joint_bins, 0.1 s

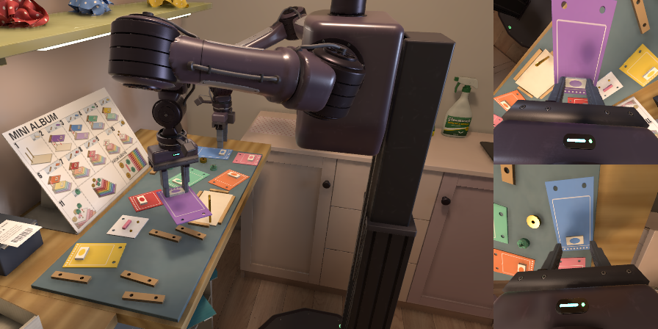R joints 100 65 -123 104 -66 -1 -56, 434 -344 61, 0 0 -100, 5 -100 0, 54. L joints 105 33 -115 113 -70 5 121, 418 117 127, 0 1 -100, 74 68 0, 39. Torso joints 789. Base. Camera 68 868 615, 20 -87 -46, -97 -23 2

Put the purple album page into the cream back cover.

128 128 128 128 129 128 128 126 127 111 130 121 131 131 109 66 129 128 128 128
